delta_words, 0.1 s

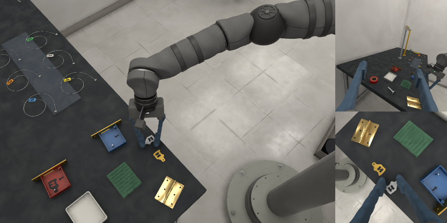R -56 780 325, 2 93 -36, -100 0 -6, 28. L 71 525 -46, -93 7 36, 36 1 93, 124. Camera 799, 0 87 49, 100 0 0

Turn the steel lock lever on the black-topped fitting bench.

R down 1 cw 1 open 1 L right 0
